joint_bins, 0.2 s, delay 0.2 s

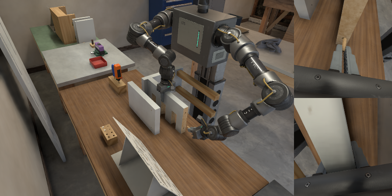R joints 90 -16 -115 104 -66 -6 119, 336 63 140, 0 0 -100, 100 0 0, 35. L joints 49 72 -98 102 -23 31 24, 335 317 79, 0 -82 -57, -100 0 0, 6. Torso joints 808. Base. Camera 997 930 937, -42 -69 -59, -85 52 -1

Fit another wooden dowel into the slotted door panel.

128 128 128 128 128 128 128 58 123 121 128 123 132 126 127 1 128 128 128 128
